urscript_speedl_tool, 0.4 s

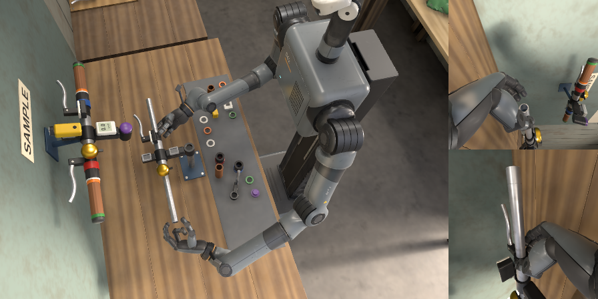R -219 1191 597, -42 -28 -86, -61 79 4, 22, tips 17 28 123, 25 67 124, 6 67 125, -13 42 57. L -131 1190 246, -41 -46 79, 91 -31 28, 45, tips 17 -16 123, 26 -77 125, 6 -77 124, -13 -40 66. Base. Camera 2210, 3 91 41, 100 -3 0

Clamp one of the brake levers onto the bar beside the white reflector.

speedl(in_tool([-0.006, -0.003, 0.004, -0.04, 0.00, -0.03]), a=5) # right
rq_move(236) # right
set_thumb([0.000, 0.006, -0.005]) # right
set_index([0.000, -0.004, -0.002]) # right
set_middle([0.000, 0.000, 0.000]) # right
set_ring([0.000, 0.000, 0.000]) # right
speedl(in_tool([0.000, 0.000, 0.000, 0.00, 0.00, 0.00]), a=5) # left
rq_move(136) # left
set_thumb([0.000, 0.000, 0.000]) # left
set_index([0.000, 0.000, 0.000]) # left
set_middle([0.000, 0.000, 0.000]) # left
set_ring([0.000, 0.000, 0.000]) # left
set_base([0.000, 0.000, 0.000])
